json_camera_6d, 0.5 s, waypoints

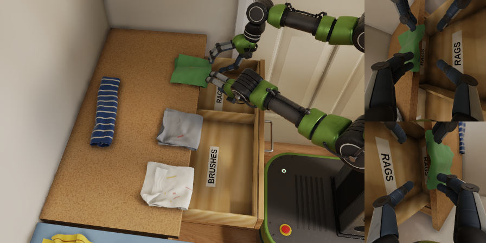R 128 -207 1270, -77 53 37, -63 -51 -59, 46, tips 0 -32 146, 12 31 147, -12 31 147. L 118 -130 1217, -50 -29 81, 64 51 58, 46, tips 0 32 145, 12 -31 147, -12 -31 146. Base. Camera 1697, -3 -57 -82
{"right": {"position": [0.128, -0.207, 1.270], "rotation": [0.120, 0.680, -0.723, -0.629, -0.512, -0.585], "gripper": 0.046, "thumb": [0.000, -0.032, 0.146], "index": [0.012, 0.031, 0.147], "middle": [-0.012, 0.031, 0.147]}, "left": {"position": [0.118, -0.130, 1.217], "rotation": [0.584, -0.809, 0.070, 0.638, 0.511, 0.576], "gripper": 0.046, "thumb": [0.000, 0.032, 0.145], "index": [0.012, -0.031, 0.147], "middle": [-0.012, -0.031, 0.146]}, "base": [0.000, 0.000, 0.000]}

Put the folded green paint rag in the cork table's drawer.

{"right": {"position": [0.129, -0.208, 1.271], "rotation": [0.133, 0.673, -0.728, -0.634, -0.507, -0.584], "gripper": 0.046, "thumb": [0.000, -0.032, 0.146], "index": [0.012, 0.031, 0.147], "middle": [-0.012, 0.031, 0.147]}, "left": {"position": [0.116, -0.134, 1.220], "rotation": [0.583, -0.809, 0.078, 0.636, 0.514, 0.576], "gripper": 0.046, "thumb": [0.000, 0.032, 0.145], "index": [0.012, -0.031, 0.147], "middle": [-0.012, -0.031, 0.146]}, "base": [0.000, 0.000, 0.000]}
